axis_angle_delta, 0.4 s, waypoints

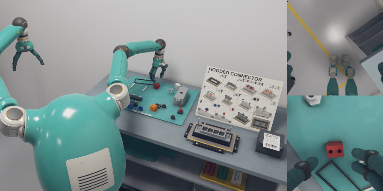R 415 -662 91, -1 1 -100, -25 97 1, 50, tips 0 -34 145, 12 33 146, -12 33 146. L 552 98 274, 0 0 -100, 0 -100 0, 126, tips 0 75 145, 12 -74 147, -12 -74 147. Base. Camera -999 208 1031, 73 -40 -55, -46 -89 4

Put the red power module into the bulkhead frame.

right position: 0.2 0.1 -4.4; rotation: -0.74 -0.27 0.61 0.8; gripper: 5.0; thumb: 0.0 0.0 0.0; index: 0.0 0.0 0.0; middle: 0.0 0.0 0.0
left position: 0.0 0.0 0.0
